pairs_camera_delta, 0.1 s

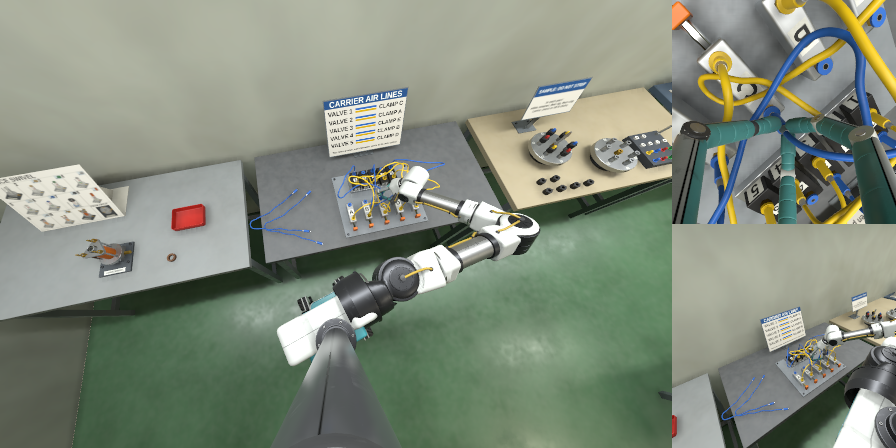R 238 -149 1173, -26 9 96, -50 -86 -5, 5, tips 0 -10 199, 5 5 200, -4 8 200. Base. Head -28 69. Camera 1140, -1 -36 -93

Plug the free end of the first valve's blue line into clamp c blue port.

position x=+1 y=+2 z=+6 rotation rx=+0.1 ry=+0.0 rz=+0.2 grip=+16 thumb thumb_x=+0 thumb_y=+20 thumb_z=-8 index index_x=-23 index_y=-15 index_z=-12 middle middle_x=+22 middle_y=-18 middle_z=-12 | base forward=+0 left=+0 turn_left=+0.0
